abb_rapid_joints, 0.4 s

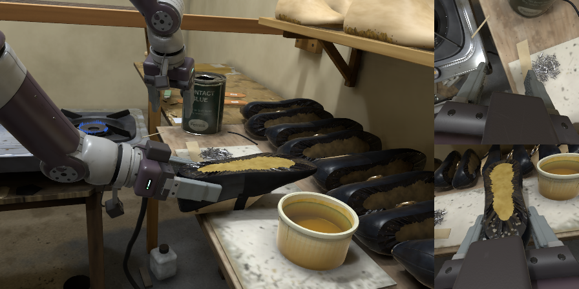R joints -39 40 83 23 -127 50 152, 586 63 579, 96 0 -28, 0 -100 0, 68. L joints 5 42 20 72 -34 39 80, 580 315 632, 17 36 -92, 87 -49 -4, 65. Torso joints 417. Camera 405 -473 878, 32 87 -38, 95 -31 8
T_ROB_R: MoveAbsJ [-38.9,40.3,82.6,22.6,-127.5,49.5,152.4], vmax, fine, tool0;
T_ROB_R: g_MoveTo 68.1;
T_ROB_L: MoveAbsJ [5.3,42.2,20.2,71.5,-33.9,38.6,80.1], vmax, fine, tool0;
T_ROB_L: g_MoveTo 65.0;
Set_torso [416.7];

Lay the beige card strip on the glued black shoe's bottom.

T_ROB_R: MoveAbsJ [-38.9,40.4,82.5,22.6,-127.4,49.5,152.3], vmax, fine, tool0;
T_ROB_R: g_MoveTo 64.3;
T_ROB_L: MoveAbsJ [4.2,54.8,16.9,57.8,-37.3,46.2,92.6], vmax, fine, tool0;
T_ROB_L: g_MoveTo 57.0;
